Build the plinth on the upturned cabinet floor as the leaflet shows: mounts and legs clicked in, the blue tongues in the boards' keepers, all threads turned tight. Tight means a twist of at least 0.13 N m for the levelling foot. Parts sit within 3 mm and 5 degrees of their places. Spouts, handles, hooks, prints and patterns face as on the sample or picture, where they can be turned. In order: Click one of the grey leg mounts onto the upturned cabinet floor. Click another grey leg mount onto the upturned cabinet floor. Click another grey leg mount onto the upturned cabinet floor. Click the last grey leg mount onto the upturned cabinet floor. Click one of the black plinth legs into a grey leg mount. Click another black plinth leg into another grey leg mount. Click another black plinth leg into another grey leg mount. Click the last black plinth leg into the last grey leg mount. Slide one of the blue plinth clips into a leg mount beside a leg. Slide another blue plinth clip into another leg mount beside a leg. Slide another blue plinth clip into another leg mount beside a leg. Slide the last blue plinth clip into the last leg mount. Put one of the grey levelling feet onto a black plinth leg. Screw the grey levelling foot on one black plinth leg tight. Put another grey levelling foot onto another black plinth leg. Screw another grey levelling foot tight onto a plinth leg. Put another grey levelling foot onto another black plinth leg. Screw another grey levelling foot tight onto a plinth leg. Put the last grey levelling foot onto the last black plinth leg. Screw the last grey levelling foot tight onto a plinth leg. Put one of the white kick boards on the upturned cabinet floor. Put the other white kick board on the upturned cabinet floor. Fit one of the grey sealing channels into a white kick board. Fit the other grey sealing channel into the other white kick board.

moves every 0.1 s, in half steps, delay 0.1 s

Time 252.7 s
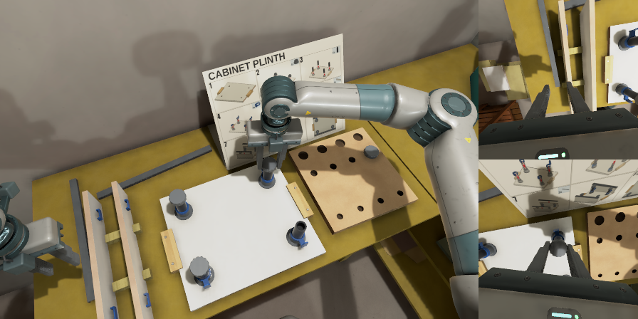C557 R520676359500600500599500486044e605616349 L403664288500600500593500538045e386596204

R502500498500648500500
R502500498500648500500e494486499
R502500498500648500500
R502500498500648500500
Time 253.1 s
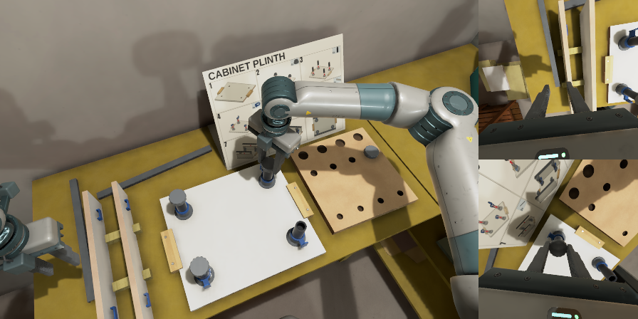C557 R520677359500600500565500424044e605614349 L403664288500600500593500538045e386596204

R502500498500648500500
R500498498500648500500
R500498498500648500500
R500498498500648500500e496484497
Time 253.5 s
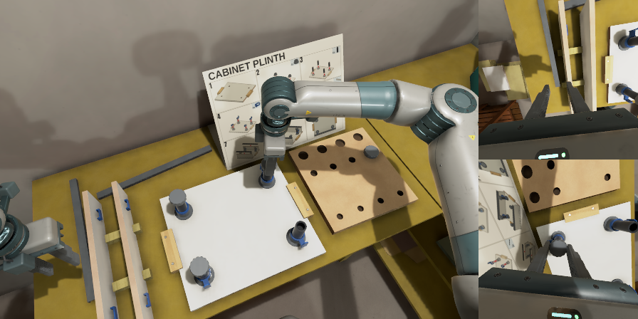C557 R520677359500600500487500401044e605612349 L403664288500600500593500538045e386596204

R502498498500648502500
R502498498500648502500
R502498498500646500500
R502498498500646500500
